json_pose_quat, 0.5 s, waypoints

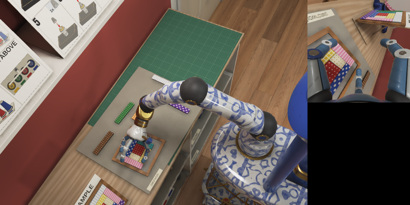R 516 302 92, -2 82 -57, 87 30 40, 114, tips 0 -65 146, 57 32 146, -56 33 146. Base. Camera 60 632 1447, 31 -39 -86, -87 -49 -9
{"arm": {"position": [0.516, 0.302, 0.092], "rotation": [0.238, -0.442, -0.769, -0.395], "gripper": 0.114, "thumb": [0.000, -0.065, 0.146], "index": [0.057, 0.032, 0.146], "middle": [-0.056, 0.033, 0.146]}, "base": [0.000, 0.000, 0.000]}

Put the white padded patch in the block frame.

{"arm": {"position": [0.534, 0.209, 0.092], "rotation": [0.161, -0.573, -0.682, -0.425], "gripper": 0.078, "thumb": [0.000, -0.053, 0.146], "index": [0.036, 0.021, 0.146], "middle": [-0.036, 0.021, 0.146]}}
